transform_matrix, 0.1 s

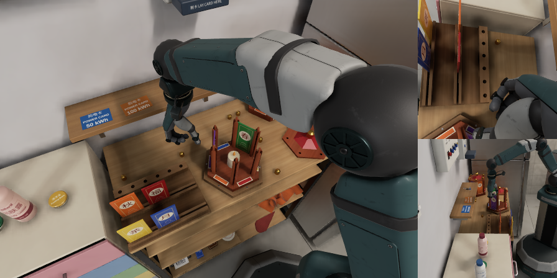R 437 -304 222, -60 5 -80, 80 -7 -60, 16, tips 16 41 124, 23 71 98, 5 73 104. Base. Camera 317 54 730, 13 -58 -80, -98 -20 -1
matrix: 0.082 0.797 -0.599 0.437 0.997 -0.067 0.049 -0.304 -0.001 -0.601 -0.800 0.222; gripper: 0.016; thumb: 0.016 0.041 0.124; index: 0.023 0.071 0.098; middle: 0.005 0.073 0.104
base: 0.000 0.000 0.000

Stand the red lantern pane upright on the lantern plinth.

matrix: 0.246 0.775 -0.582 0.454 0.969 -0.197 0.147 -0.280 -0.001 -0.601 -0.800 0.223; thumb: 0.016 0.042 0.124
